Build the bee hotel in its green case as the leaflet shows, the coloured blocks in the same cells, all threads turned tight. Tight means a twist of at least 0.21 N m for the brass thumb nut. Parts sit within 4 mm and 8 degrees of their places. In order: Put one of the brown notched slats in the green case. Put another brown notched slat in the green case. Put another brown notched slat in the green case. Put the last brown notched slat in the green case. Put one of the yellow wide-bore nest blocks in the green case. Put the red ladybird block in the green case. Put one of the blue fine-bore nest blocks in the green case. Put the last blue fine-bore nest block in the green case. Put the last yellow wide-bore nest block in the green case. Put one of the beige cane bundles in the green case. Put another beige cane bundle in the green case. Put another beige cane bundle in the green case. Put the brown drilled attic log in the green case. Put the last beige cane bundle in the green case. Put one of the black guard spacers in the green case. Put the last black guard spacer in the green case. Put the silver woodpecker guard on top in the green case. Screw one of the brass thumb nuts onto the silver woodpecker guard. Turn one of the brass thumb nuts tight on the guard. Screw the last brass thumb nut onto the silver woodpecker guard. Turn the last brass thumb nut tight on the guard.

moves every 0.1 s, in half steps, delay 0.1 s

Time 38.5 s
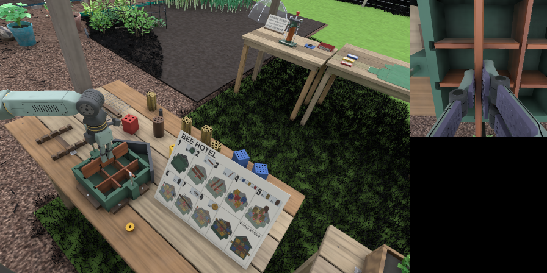C542 R416675400500600500579500438007e328625389

R500536500
R500538500
R500538500
R500538500
R500530500
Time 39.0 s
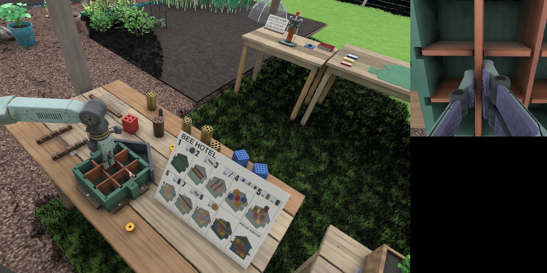C542 R417686400500600500579500438007e327629391

R500520500
R500510500
hold
hold
R500502500500500500540
R500502500500500500540
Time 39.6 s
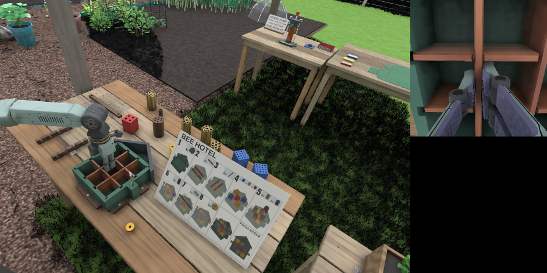C542 R416688400500600500579500438007e327631391

R500502500500500500540
R500500500500500500540
R500498500500500500540
R500498500500500500540
R500500500500500500540
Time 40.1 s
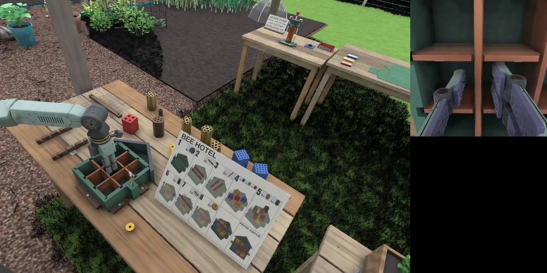C542 R416688400500600500579500438042e327631391

R500500500500500500532
hold
hold
hold
hold
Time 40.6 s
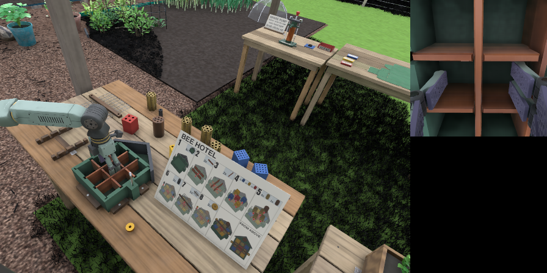C542 R416688400500600500579500438078e327631391

R500484500
R500454500
R508420504502492499500
R521400510503482501500
R551406519501460502500e559448499
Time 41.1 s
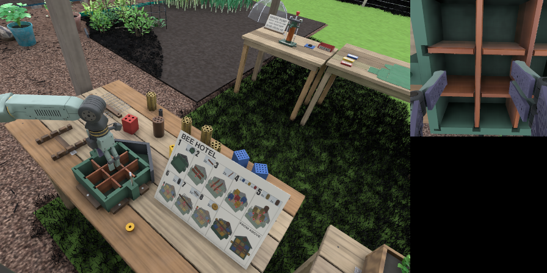C542 R418674401500600501582500443078e329623389

R584438533500434500500e593476518
R608466544500414500500e614490523
R616484548500406500500e623486515
R620492548500404500500
R620496548502402499500
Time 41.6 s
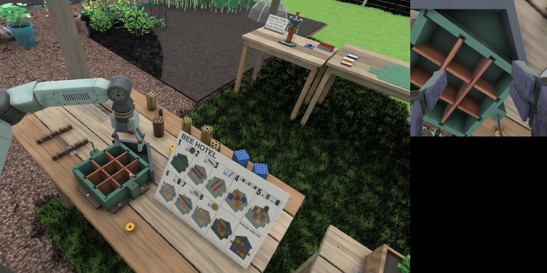C542 R441664410499600500600501503078e351619393

R618498549502402499500
R618500549503402498500
R618504549503404498500
R606508545504414499500
R590510539503428501500
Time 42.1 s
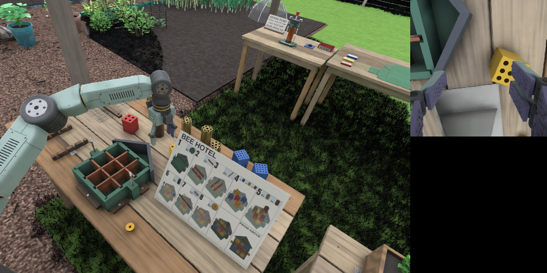C542 R473663423499600499558501581078e393620387

R566516528502446499500
R540516517502466499500
R517510511504484499500
hold
hold
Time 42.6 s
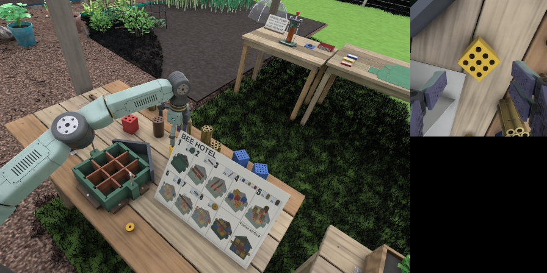C542 R483666427500600500534500594078e408625380

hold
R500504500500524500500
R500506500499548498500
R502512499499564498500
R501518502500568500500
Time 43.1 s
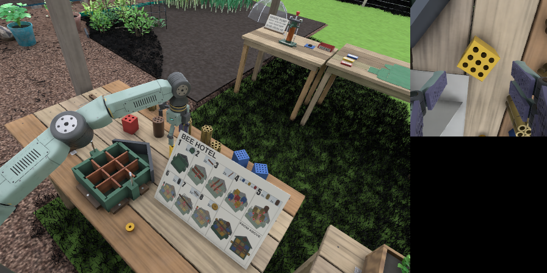C542 R483667427501600500554500584078e408625381

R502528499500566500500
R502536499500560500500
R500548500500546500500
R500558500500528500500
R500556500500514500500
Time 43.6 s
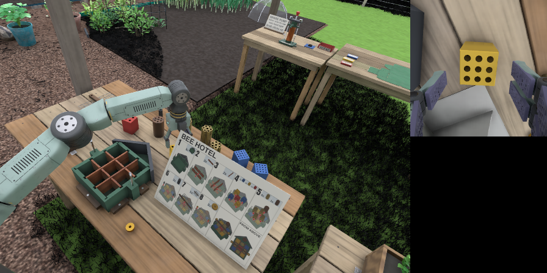C542 R483677427500600500589500546078e404630385

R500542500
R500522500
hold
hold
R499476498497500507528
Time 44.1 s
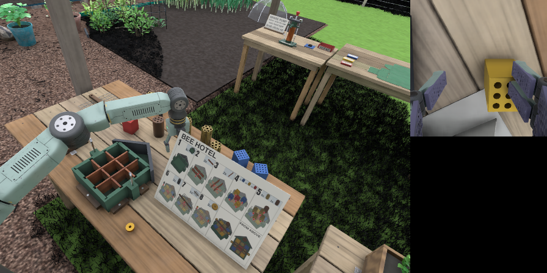C542 R484681427502600501590497544079e402631387

R499444498497500509500
R501444497497500507500
R499474498
hold
hold
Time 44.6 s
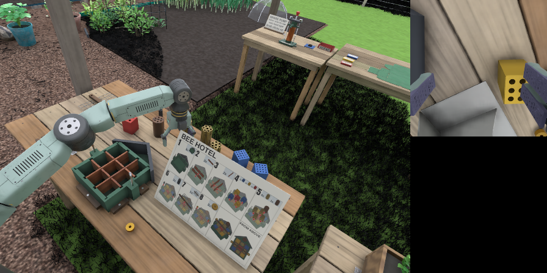C542 R484673427499600499590502544107e408629382

hold
R499498498
R500490500e500490500
R500474500e500474500
R500458500e502460499
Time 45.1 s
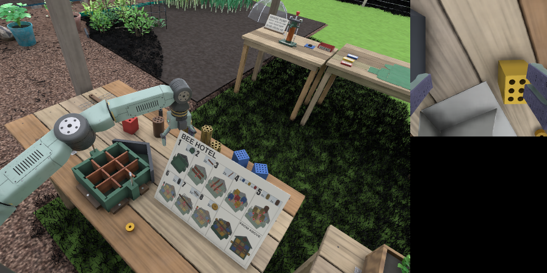C542 R484671427498600499590502544108e408627382

R500456500e500456500
R500468500e498466501
R500484500e499482503
hold
hold
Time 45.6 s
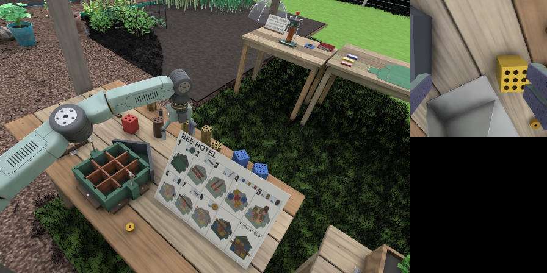C542 R483664427498600499590502544108e408620382

hold
hold
R498500501
R494500502500498500500 B500499499
R489500505 B500498497
R484500505500498500500 B500497496
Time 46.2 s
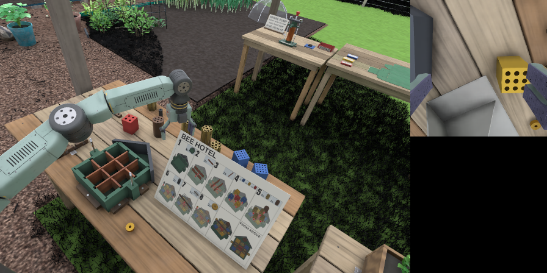C542 R483664427498600499590502544108e408620383

R478500507500498500500 B501496494
R471498510 B501495493
R466500511500496500500 B501493491
R462500512 B500492490
R456500514500496500500 B501491488
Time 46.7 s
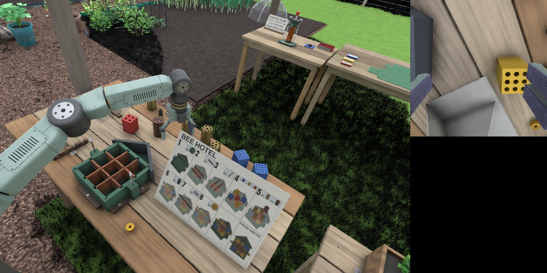C542 R483664427498600499590502544108e405618387

R450500516500494500500 B501491487
R444500518498494501500 B501490486
R440500517498494501500 B501489485
R438498517500492500500 B501488483
R433500521500492500500 B501487482
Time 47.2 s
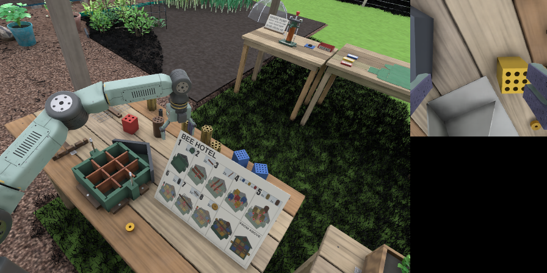C542 R483664427498600500590502544108e401615393

R425500524500492500500 B501486481
R424500523498492501500 B501485480
R420500522498492501500 B502485479
R417500523498492501500 B502484478
R413500526500492500500 B502484478
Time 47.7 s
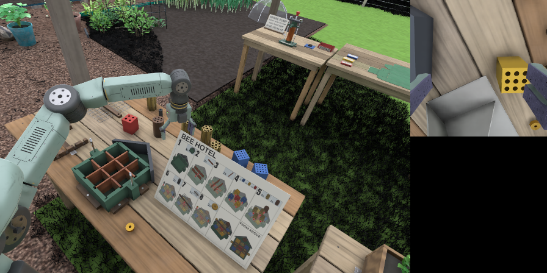C542 R483664427498600499590502544108e399612397

R411500527500490500500 B501483477
R410500527500490500500 B501483477
R409500527499490501500 B501483476
R405500527499490501500 B502482475
R404500527499490501500 B502482475
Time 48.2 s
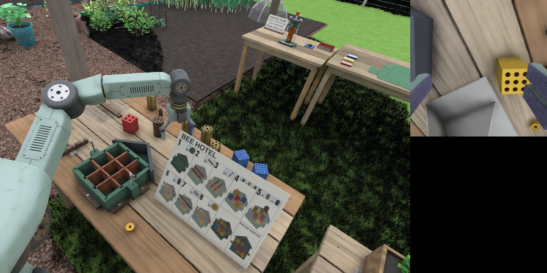C542 R483664427498600499590502544108e398610398

R406500528500490500500 B502482475
R404500530500490500500 B501482475
R401500529499490502500 B501482475
R407500527499490502500 B501482476
R406500528500490500500 B502482476
